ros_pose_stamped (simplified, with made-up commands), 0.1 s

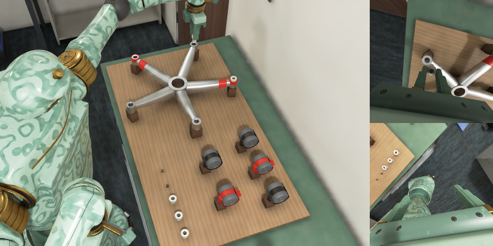R 332 -243 306, 0 0 -100, 0 -100 0, 110. L 378 681 159, -1 -1 -100, 49 -87 1, 22. Base. Camera 577 -526 1189, -11 59 -80, 98 20 1
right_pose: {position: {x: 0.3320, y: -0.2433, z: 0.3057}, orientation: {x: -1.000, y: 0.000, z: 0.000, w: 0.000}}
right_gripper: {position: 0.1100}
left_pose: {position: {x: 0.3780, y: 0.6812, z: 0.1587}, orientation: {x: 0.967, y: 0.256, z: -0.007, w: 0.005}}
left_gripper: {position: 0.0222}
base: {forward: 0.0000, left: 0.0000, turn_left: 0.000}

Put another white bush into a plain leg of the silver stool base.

right_pose: {position: {x: 0.3320, y: -0.2436, z: 0.3056}, orientation: {x: -1.000, y: 0.000, z: 0.000, w: 0.000}}
left_pose: {position: {x: 0.3773, y: 0.6973, z: 0.1602}, orientation: {x: 0.966, y: 0.258, z: -0.006, w: -0.003}}
left_gripper: {position: 0.0000}
